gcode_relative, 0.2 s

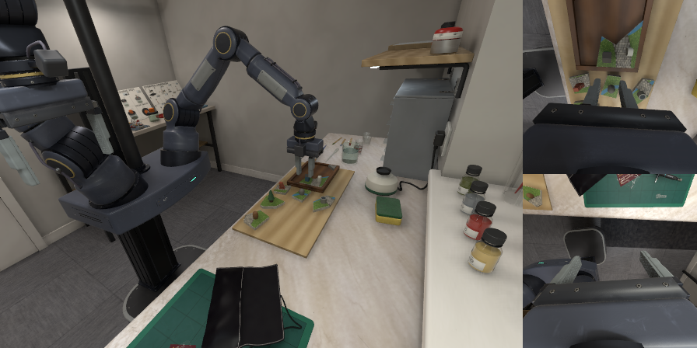R 313 -325 1117, 0 0 -100, 0 -100 0, 110. L 565 196 865, 0 0 -100, 99 -17 0, 34. Base. Camera 762 -512 1253, -41 79 -47, 90 42 -9

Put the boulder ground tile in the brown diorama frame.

T1 G91 G1 X0.0 Y-0.7 Z-0.2
T2 G91 G1 X0.8 Y-26.7 Z0.8 A0.1 B0.0 C-1.6 S33.8
